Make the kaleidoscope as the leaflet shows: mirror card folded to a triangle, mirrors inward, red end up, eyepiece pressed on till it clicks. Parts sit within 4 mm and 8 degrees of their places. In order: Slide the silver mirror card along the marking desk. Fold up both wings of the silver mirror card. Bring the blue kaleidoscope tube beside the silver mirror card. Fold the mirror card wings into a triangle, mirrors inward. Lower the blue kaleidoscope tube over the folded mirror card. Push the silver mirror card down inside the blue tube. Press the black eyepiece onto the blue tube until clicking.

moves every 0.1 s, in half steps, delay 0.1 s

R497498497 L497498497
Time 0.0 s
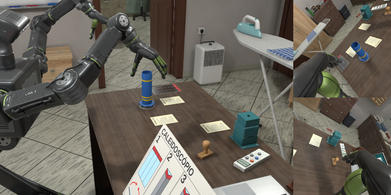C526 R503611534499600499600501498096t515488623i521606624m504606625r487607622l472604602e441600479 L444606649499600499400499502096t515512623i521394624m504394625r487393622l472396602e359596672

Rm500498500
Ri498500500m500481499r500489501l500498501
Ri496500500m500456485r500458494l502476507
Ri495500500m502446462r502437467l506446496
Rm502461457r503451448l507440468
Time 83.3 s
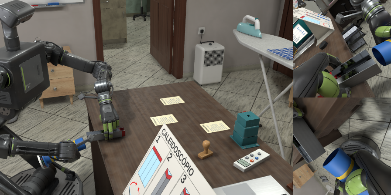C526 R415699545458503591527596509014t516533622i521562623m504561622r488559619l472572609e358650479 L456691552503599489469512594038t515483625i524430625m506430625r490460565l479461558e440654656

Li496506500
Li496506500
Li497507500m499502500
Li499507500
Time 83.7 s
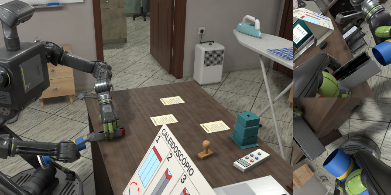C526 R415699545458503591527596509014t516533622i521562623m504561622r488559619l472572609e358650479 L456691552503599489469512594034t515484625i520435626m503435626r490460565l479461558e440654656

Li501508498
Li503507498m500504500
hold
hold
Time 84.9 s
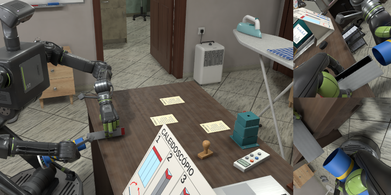C526 R415699545458503591527596509014t516533622i521562623m504561622r488559619l472572609e358650479 L456691552503599489469512594029t515486625i520443625m505443624r490460565l479461558e440654656

hold
hold
hold
hold
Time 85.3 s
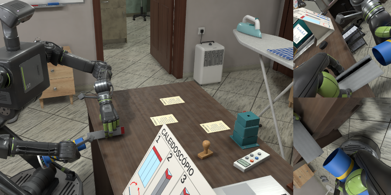C526 R415699545458503591527596509014t516533622i521562623m504561622r488559619l472572609e358650479 L456691552503599489469511594026t515486625i521444624m505445623r490460565l479461558e440654656

Li501495502m499494503
Li501492503m498491505
Lt500498500i500498501m499497502
Lt500502500i499505498m501506497
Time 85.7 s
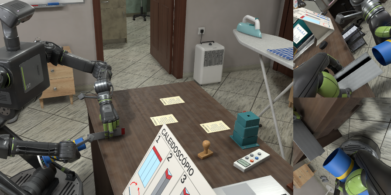C526 R415699545458503591527596509014t516533622i521562623m504561622r488559619l472572609e358650479 L456691552503599489469511594030t515483625i521439626m504439626r490460565l479461558e440654656

Lt500505500i499504498m501505496
Lt500506500i499500498m501501497
Lt500509500i500484500m500484500
Lt501517499i501475501m501473501r500500501l500500501
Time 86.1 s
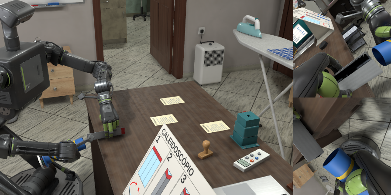C526 R415699545458503591527596509014t516533622i521562623m504561622r488559619l472572609e358650479 L456691552503599489469511594033t515488625i520441624m504441623r490460565l479461558e440654656

Lt501517499i502477501m501473501
Rt503519494i500490498l500498500 Lt500515498i502487500m501486500l500500501
Li502495500m501496501
Lt500503499
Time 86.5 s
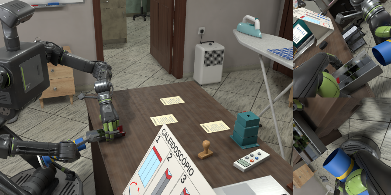C526 R415699545458503591527596509014t516533622i521562623m504561622r488559619l472572609e358650479 L456691552503599489469511594077t515505624i522414626m505412625r490460566l479461559e440654656

Lt500499500
Lt500498501
Lt500496501
Lt500495501
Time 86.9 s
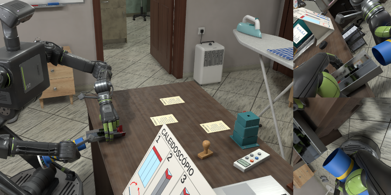C526 R415699545458503591527596509014t516533622i522563624m504561622r488559619l472572609e358650479 L456691552503599489469511594079t515507623i523413626m506412626r490459566l479461559e440654656

Lt500494501
Rt504519494i499488497 Lt500494501
Lt500494501
Lt500494501
Lt500494501
hold
Lt499495500
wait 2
Lt500497500
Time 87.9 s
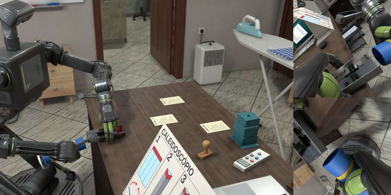C526 R415699545458503591527596509014t516533622i521563624m504561622r488559619l472572609e358650479 L456691552503599489469511594071t515498624i523413626m506412626r490459566l479461559e440654656

hold
Lt500498500
Lt500499500
hold
hold
Lt500500501
hold
hold
Lt501501500
hold
hold
Lt501502499
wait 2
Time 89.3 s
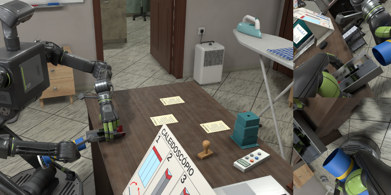C526 R415699545458503591527596509014t516533622i521563624m504561622r488559619l472572609e358650479 L456691552503599489469511594071t515499625i523413626m506412626r490459566l479461559e440654656

Lt501502500
hold
Lt501503500
Rt503518494l501498500
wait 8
Lt500502500
hold
L499500502498500499500
hold
L499498504496500499500
hold
L500498503496500499500
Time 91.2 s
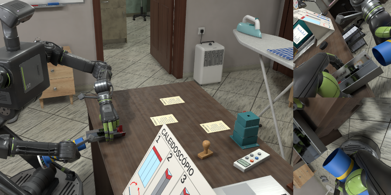C526 R415699545458503591527596509014t516532622i521562624m504561622r488559619l473572609e358650479 L456691552504599488469513594073t515501625i523413626m506412626r490459566l479461559e439655656

L500498503494500498500
L500498503495500496500
L500498503494500498500t500500499
L500496503493500497500
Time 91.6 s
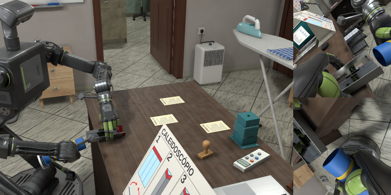C526 R415699545458503591527596509014t516532622i521562624m504561622r488559619l473572609e358650479 L456691552505599485469516594074t516501624i523413626m506412626r490459566l479461559e439655657

L499496504493500497500t499499500
L499496502494500498500t499498501
L499498502
Lt499498500
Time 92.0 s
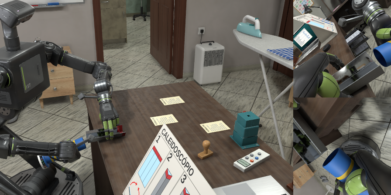C526 R415699545458503591527596509014t516532622i521562624m504561622r488559619l473572609e358650479 L456690552506598481469520593074t516502624i523413626m506412626r490459566l479461559e439657659

Lt499497500
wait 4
L498498506497496497500t500486501i501511500m500512500
L497498510496492499500
L497498510496494499500t500488500i500511500m500512500
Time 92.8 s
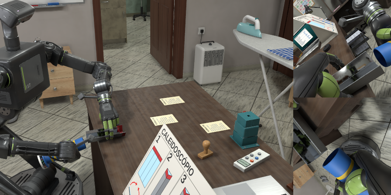C526 R415699545458503591527596509014t516532622i521562624m504561622r488559619l473572609e358650479 L456690552507598480468521593067t515498624i524416626m506415626r490459566l479461559e438657660

Ri499487496 L498498506496498499500t500491500
L496498505496500499500t500502499i500501499m500501499e499500507
L496498505497500497500t500501500i500501500m500500499r500500498l500500498e501498506
L498498506495500496500t500496499i500505499m500504499r500500497
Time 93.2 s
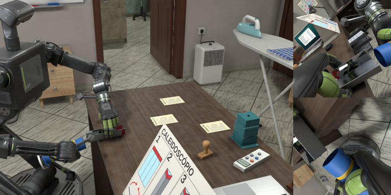C526 R415699545458503591527596509014t516532622i521561623m504561622r488559619l473572609e358650479 L456690553508597478466524591045t515486625i524426625m506426626r490459566l479461559e438658662

L497498507r500500497l501500497
L497500507496500499500r500500497
L497498507494500498500t501496500i500503500m500504500r500500497l501499498
L497498507i500503500m500504500l500499498
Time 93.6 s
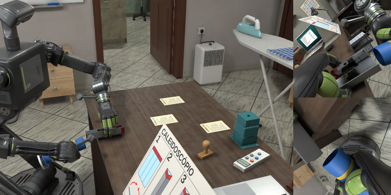C526 R415699545458503591527596509014t516532622i521561623m504561622r488559619l473572609e358650479 L455690554509596475466527590040t515484624i524430625m506429625r490460562l479461556e437659664

Rt503519494i499489497 L497500507496500499500t500496500i500503500m500504499r500499498
L497500507494500498500t500495500i499504500m500504499l500499499
L498500509494500498500
L498500506i500503500m500504500
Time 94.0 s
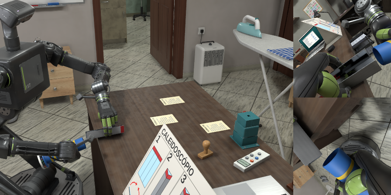C526 R415699545458503591527596509014t516532622i521561623m504561622r488559619l473572609e358650479 L455690555511595471467531589035t515482624i524432625m506432625r490459560l479460554e436661667

Lt499499500m500503500
Lt499500500i500502500m500502500r500500501l500501501
Li500501500r500500502l500501502
Lt499501500
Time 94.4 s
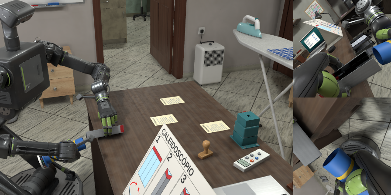C526 R415699545458503591527596509014t516532622i521561623m504561622r488559619l473572609e358650479 L455690555511595470467532589032t515480624i524433625m506433625r490459560l479459554e436661667

Lr500501502l501500502
Lm500501500l500500501
Li500501500r500500499l500500499
L500498503t500501500i500499500m500499500
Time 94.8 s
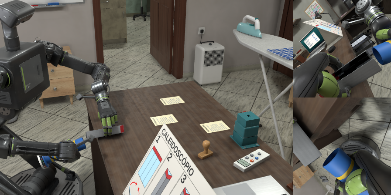C526 R415699545458503591527596509014t516532622i521561623m504561622r488559619l473572609e358650479 L455690555511595470467532589033t515481624i524433626m506433626r490460562l479460556e436661667

Lt500503500i500497500m500497500l500500499
Lt500505500i500494500m500495500
L499498502504500501500t500517500i500480499m500480499r500500502l500500502
L498498499509500502500t500519499i500484499m500483499l501501502
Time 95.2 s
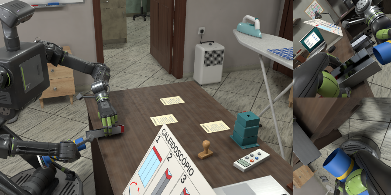C526 R415699545458503591527596509014t516532622i521561623m504561622r488559619l473572609e358650479 L455690556511595471467531589041t515483624i524427626m506428626r490459561l478460555e436661667

L500498497513500506500t500518499m500489499l501501503
L500498497518500507500t500514499i500498500m500498500r500500502l500500502
L501496496519500508500l500500502
L502494494521500509500t500498500r499500502
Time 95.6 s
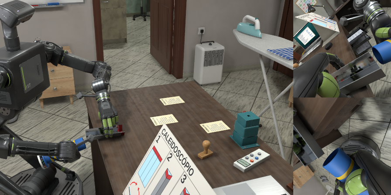C526 R415699545458503591527596509014t516532622i521561623m504561622r488559619l473572609e358650479 L455690555507598482466520592075t515503624i524413625m506413625r491459564l479461558e438657663

L503492493522500508500t500490501
L501492493522500508500t500490501
L499492494521500506500t500493500
L501494496518500507500t500497500
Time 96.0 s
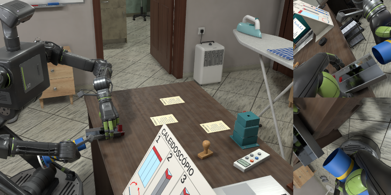C526 R415699545458503591527596509014t516532622i521561623m504561622r488559619l473572609e358650479 L455689554500600499465501594067t515495624i524413625m506413625r490459565l479461559e441651654

L501496498512500504500
hold
hold
hold
Lt500488500i500513500m500512500
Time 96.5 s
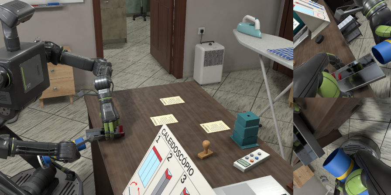C526 R415699545458503591527596509014t516532622i521561623m504561622r488559619l473572609e358650479 L455689554498600506465494594065t515493624i524413625m506413625r490459565l479461559e441648649

L499496502500502500500
L496496502502504501500t500489500i500512500m500512500
Lt500503500m500505500
L499496502503502500500t500502500i500501500m500502500
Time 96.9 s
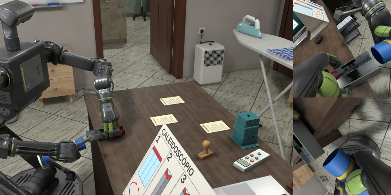C526 R415699545458503591527596509014t516532622i521561623m504561622r488559619l473572609e358650479 L455689553497600507467493594041t515482625i524427625m506426625r490459565l479461559e441648649

Rt504519494l499498500 L499496502t500496499i499502499m500502499l500500499
L497496503502502501500t500492499m500502499r500500497l501500497
Lm500502499
L499496502500502500500i500503500m500502500r500500497l501500497
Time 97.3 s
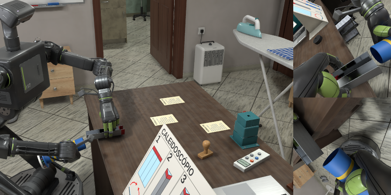C526 R415699545458503591527596509014t516532622i521561623m504561622r488559619l472572609e358650479 L455688554497600508468491594037t515480624i523429625m506428625r490459564l479461558e441647648

Li500503500m500503500r500500497
Lt500498500i500503500l500499498
Lt500497500r500499498
Rl501497500 Lt500496500i500502500m500502500l500499499
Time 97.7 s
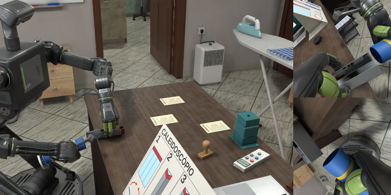C526 R415699545458503591527596509014t516532622i521561623m504561622r488559619l472572609e358650479 L455688554497600508469491595033t515479624i523432625m506431625r490459560l479460555e441647648

Li500503500m500502500r500499499l500499499
Lt500497500m500503500
Lt500497500i500503500
Li500501500
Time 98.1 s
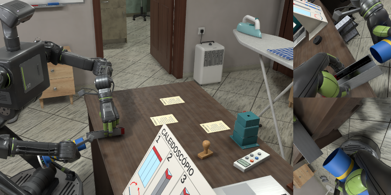C526 R415699545458503591527596509014t517532622i521561623m504561622r488558619l472571609e358650479 L455688554497600508469491595028t515476624i523434625m506433625r490458559l478459554e441647648

Li500501500r500500501l501501501
Lm500501500r500501502l501501502
Lt500499500
L497500503496500499500r500500502l500500502
L496500505491500498500r500500502
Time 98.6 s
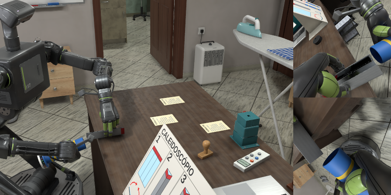C526 R415699545458503591527596509014t517532622i521561623m504561622r488558619l472571609e358650479 L455688554497600508469491595027t515476624i524434625m506433625r490459561l479460555e441647648

L497500507488500496500t500499500r500500502l500500502
L498500509487500494500
L497500507485500496500r500500501
L497502507485500496500
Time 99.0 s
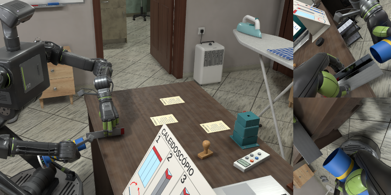C526 R415699545458503591527596509014t517532622i521561623m504561622r488558619l472571609e358650479 L455689554500600500469500595026t515475624i524434625m506434625r490459563l478460557e441650653

L496502505490500497500l501501501
L499500504494500498500
Lr500500501
Rt502519494i500490498r500498499
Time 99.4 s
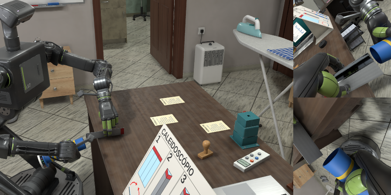C526 R415699545458503591527596509014t517532622i521561623m504561622r488558619l472571609e358650479 L455689555502600492469508595026t515475624i524434625m506434625r490459564l479461558e440653657

L499498502
R499498504 L497498503498500499500
R497496510 L498500506494500498500
R494496513 L498502509491500498500t500502500i500498500m500498500
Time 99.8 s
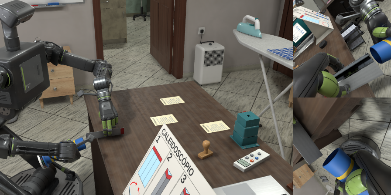C526 R415699545458503591527596509014t516532622i522562624m504561622r488559619l473572609e358650479 L454689555503600492469509595026t515475624i524434625m506434625r490459565l479461559e440653657

R494498513 L497502507491500498500t500505500i500495500m500495500
R496498512i499488496l501498500 L497502507491500495500t500505500i500495500m500495500
R496498512500502500500 L497500507491500495500e497506520
R496496512 L498500506490500497500t500502500
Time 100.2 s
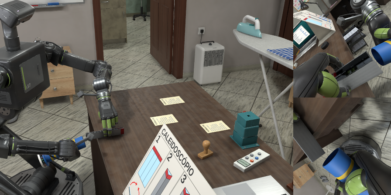C526 R415699548458503591527596509014t516532622i521562623m504561622r488559619l473572609e358650479 L454690556505599486469515594035t515480624i524430625m506429625r490459565l479461559e439656661

R496496512i499490498l500498500 L498502506490500497500
R494496513 L497502507491500498500
R494498513 L497500507491500498500
R496498512 L498500506493500497500
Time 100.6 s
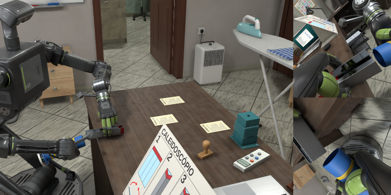C526 R414699550459503591528596509014t516532622i521562623m504561622r488559619l472572609e357650478 L454690556507597479469523592039t515482624i524428625m506428625r490459565l479461559e438658665

R496496512 L499500504t501499500
R497496510500500500500
R498498506
hold
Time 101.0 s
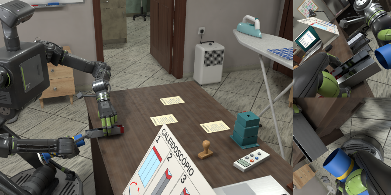C526 R413699552459503591528596509014t516532622i521562624m504561622r488559619l472572609e357650478 L454690557509597475470526592039t515482624i524428625m506428625r490459565l479461559e437659667

Lt500499500i500501500
hold
Lt500498500
Lt500507500i500491500m500491500
L500496500502500501500t500513500i500484500m500484500r500500501l500500501
L500494497506500502500t500515500m500487500
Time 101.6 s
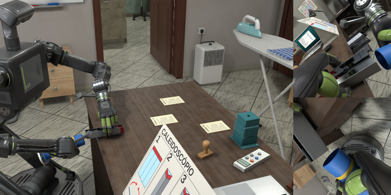C526 R413699552459503591528596510014t516532622i521562624m504561622r488559619l472572609e357650479 L454690557508597476470526592046t515483624i524423625m506422625r490459565l479461559e437659667

L500494497510500503500t500513499i500494500m500495500
L501492498512500504500t500508499
L501490496516500505500t500499500i500501500
L501490493518500507500t500495500
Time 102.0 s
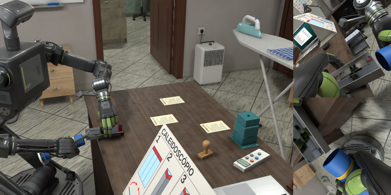C526 R413699552459503591528596510014t516532622i521562624m504561622r488559619l472572609e357650479 L454690556505599484469517594070t515498624i524413625m506414625r490459566l479461560e439656663

L501490493519500508500
L502490494521500506500t500497500
L502490494519500505500
L501494496515500504500
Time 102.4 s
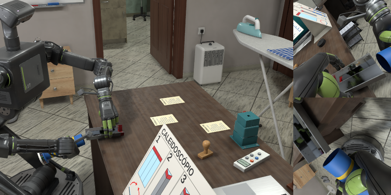C526 R413699552459503591528596510014t516532622i521562624m504561622r488559619l472572609e357650479 L455688555500600499469501595064t515493624i524414625m506414625r490459566l479461560e441650655

L500496497507500503500
hold
hold
L499494504t500497500i500503500m500502500
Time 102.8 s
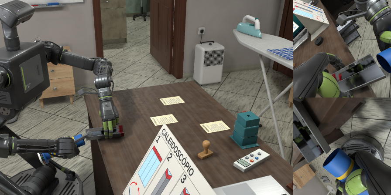C526 R413699552459503591528596510014t516532622i521562624m504561622r488559619l472572609e357650479 L455688554498600505469495595064t515493624i524414625m506414625r490459566l479461560e441647650

L498492506501500498500t500487500i500512500m500512500
Li500512500m500512500
Lt500497500i500501500m500501500
L499500502t500499500i500497500m500497499r500500497l500500498
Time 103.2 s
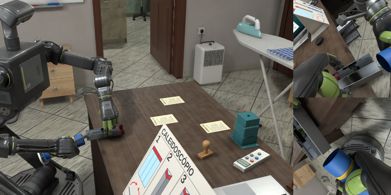C526 R413699552459503591528596510014t516532622i521562624m504561622r488559619l472572609e357650479 L455687555499600505469494595043t515482624i524425625m506424626r490459566l479461560e442647651

Lt500494499i500502499m500502499l501500497
L499502502498500499500r500500497
L499502502i500504500r500500497l501500497
L499502502497500500500t500497500i500502500m500502500
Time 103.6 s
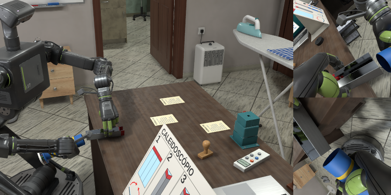C526 R413699552459503591528596510014t516532622i521562624m504561622r488559619l472572609e357650479 L455688554499600505469495595039t515478623i524425625m506424625r490459562l479461557e441647651

L499502502496500499500i500502500m500502500r500499498l500499498
Lt500498500m500502500r500499498
Rt504519494i499488496r500499500 Lt500498500i500502500m500502500l500499499
Lt500497500m500502500l500499499
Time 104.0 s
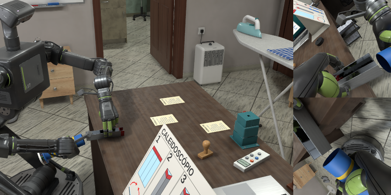C526 R413699552459503591528596510014t516532622i521562624m504561622r488559619l472572609e357650479 L455688554499600503469497595035t515477624i524427625m506426625r490459560l479460554e441648652

Li500502500m500502500
Lm500502500
Ri500490498r500498499 Lt499500500r499500501l500500501
hold
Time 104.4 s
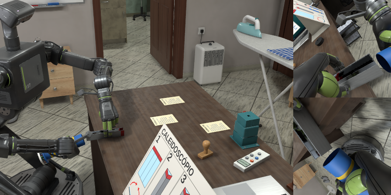C526 R413699552459503591528596510014t516532622i520561623m504561622r488559620l472572609e357650479 L455688554499600503469497595032t516475624i524429625m506428625r490459559l479459553e441648652

Lr500500502l500501502
L499498504491500498500r500501502
L498498509483500496500t500501500r500501502l501501502
L497498513478500492500r500500502
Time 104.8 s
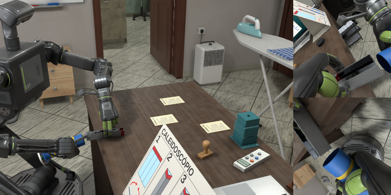C526 R413699552459503591528596510014t516532622i521562623m504561622r488559619l472572609e357650479 L455688554500600499469501595032t515476624i524429625m506428625r490459561l478460556e441649653

L496500512475500490500r500500502l501500502
L494500511475500493500
L495500509479502494500l500500501
L497500510481502492500r500500501
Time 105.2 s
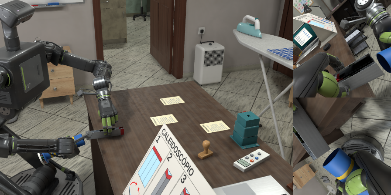C526 R413699552459503591528596510014t516532622i521562623m504561622r488559619l472572609e357650479 L454688556506598481470520593033t515477624i524429625m506428625r490459564l479461558e439655662

L497502510479500494500
L497504510483500496500
L495502509485500496500e488516524
L497502510484500495500e488516524
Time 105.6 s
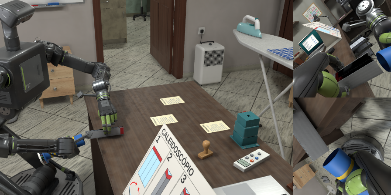C526 R413699552459503591528596510014t516532622i521562623m504561622r488559619l472572609e357650479 L454689557510594468471534589033t515477624i524429625m506428625r490459564l479461558e436661669

L497504510484500495500
L497504510487500494500
L495502509488500496500
L495502509490500497500
